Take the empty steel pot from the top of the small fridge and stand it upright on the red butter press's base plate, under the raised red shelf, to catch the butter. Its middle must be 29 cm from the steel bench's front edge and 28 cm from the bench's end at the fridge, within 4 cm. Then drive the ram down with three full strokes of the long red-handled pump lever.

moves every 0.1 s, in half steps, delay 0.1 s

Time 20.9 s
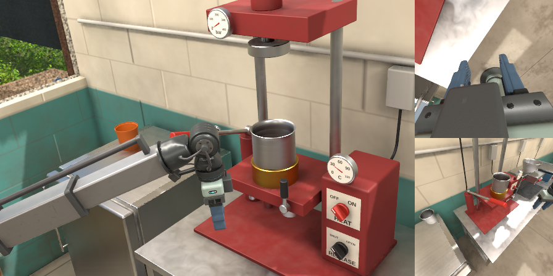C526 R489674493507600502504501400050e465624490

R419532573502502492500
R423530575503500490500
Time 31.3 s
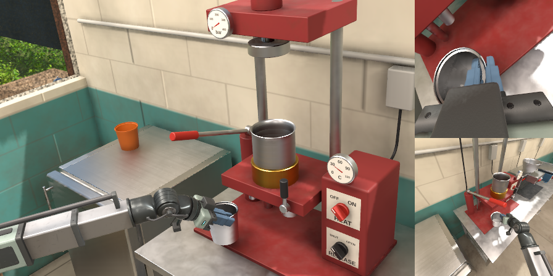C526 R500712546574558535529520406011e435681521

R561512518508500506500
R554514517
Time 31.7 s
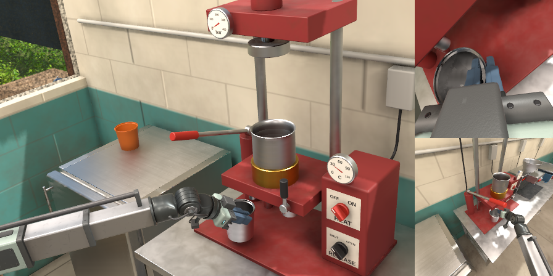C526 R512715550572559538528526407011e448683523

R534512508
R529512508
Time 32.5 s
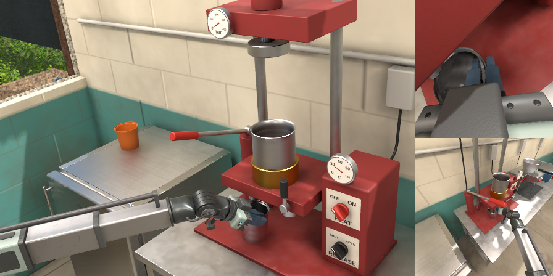C526 R521719553571559538528526408011e456686525

R500502500500500500535
hold
R500500500
hold
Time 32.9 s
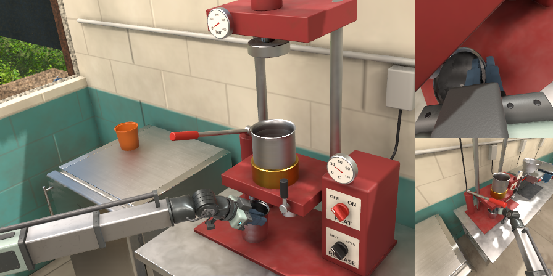C526 R521719553571559538528526408011e456686525

hold
hold
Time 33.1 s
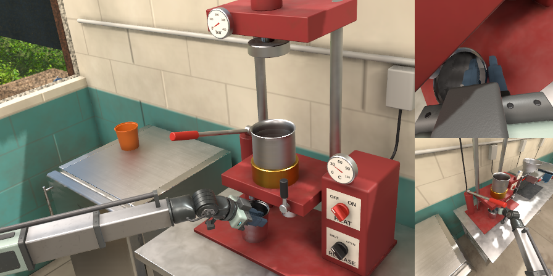C526 R521719553571559538528526408028e456686525

hold
hold
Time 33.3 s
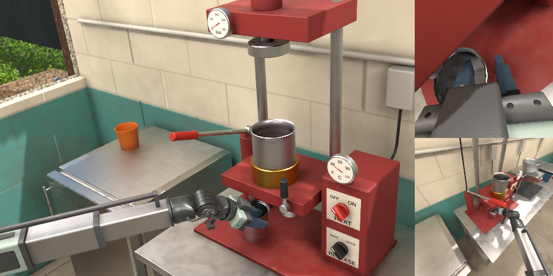C526 R521719553571559538528526408041e456686525

hold
R493494496
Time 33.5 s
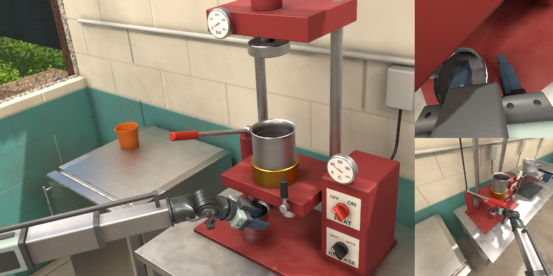C526 R521719553571559538528526408046e456686525

R484486492
R468474483
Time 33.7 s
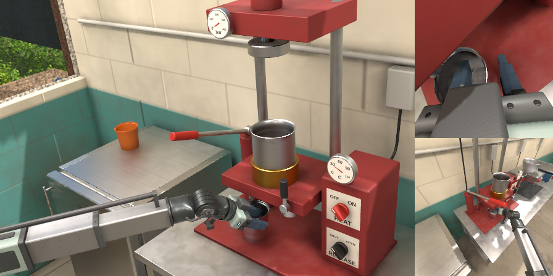C526 R520718552571559538528526408046e454685525

R456460477
R442444468502500501500
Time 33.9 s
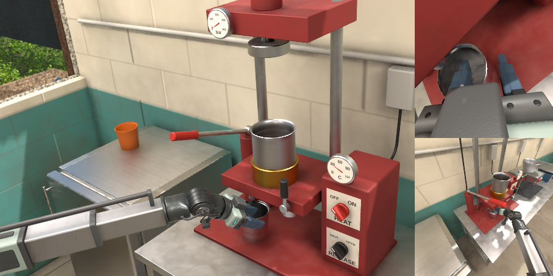C526 R515714550571559538528526408046e450682523

R433436463504500502518
R428426461509502505500
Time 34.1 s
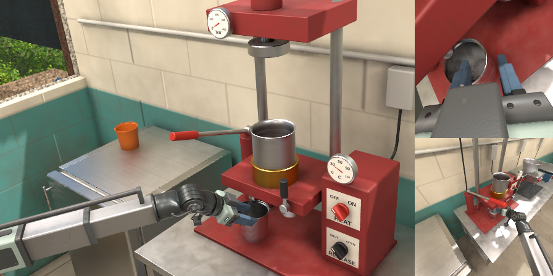C526 R510709547571559538528527408046e447679521

R427424462518506509500
R431420464526508511500
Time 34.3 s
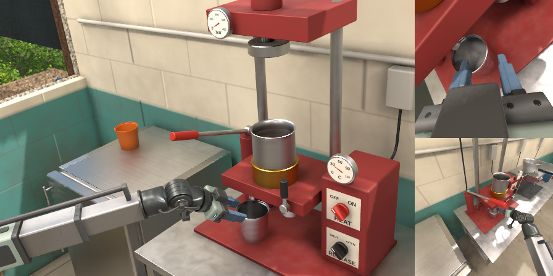C526 R501699542570559541525533409053e436669514

R438424468531508514500
R442424468535508516500
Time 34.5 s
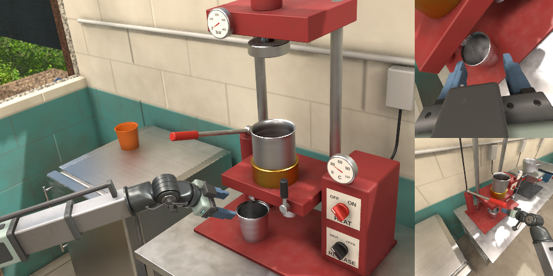C526 R496693539569558544522541411064e433666511

R443422471535510516500
R445422472535510516500
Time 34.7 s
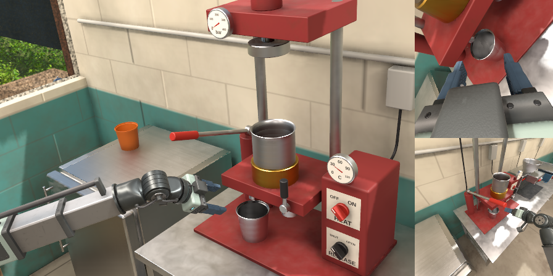C526 R488683535567555550514556418064e426657503

R446420474535510516500
R450418474533510515500
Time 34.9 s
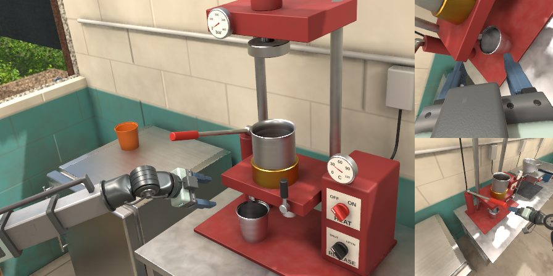C526 R482675532566553554508566426064e421651499

R452414480533508515500
R458410485535508516500
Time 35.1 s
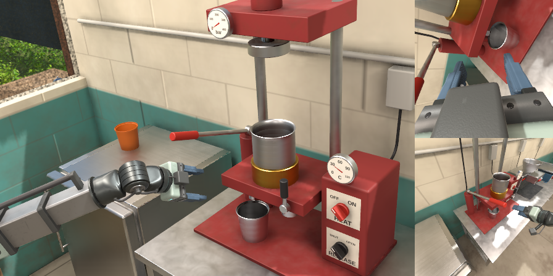C526 R478668530565551557503573431064e418648497

R467406494535510516500
R483412520535510516500
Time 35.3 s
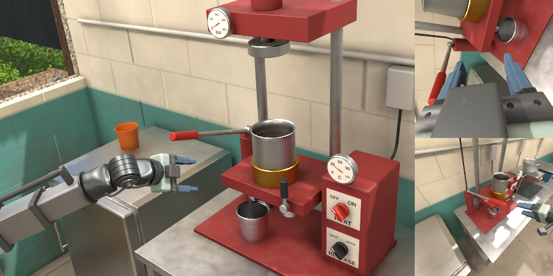C526 R474658529564547561497581441064e415642493

R499426546536510514500
R505452577534508513500
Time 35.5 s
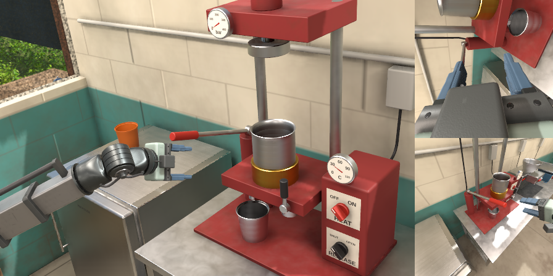C526 R473650532564543564490587452064e413636493

R502478596531508514500
R499498598526506511500
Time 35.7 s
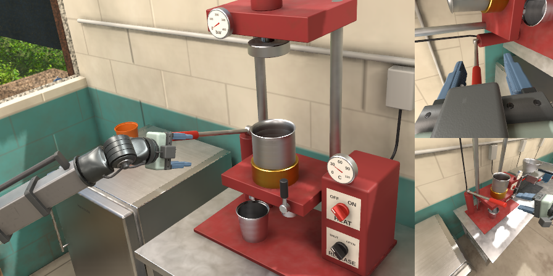C526 R473645543564538567482592465064e414633501

R495508597520506508500
R496512581512504504500
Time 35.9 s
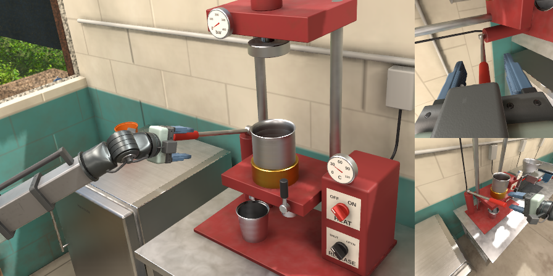C526 R473645551564535569479594472064e414634506

R496512570505502503500
R497510555
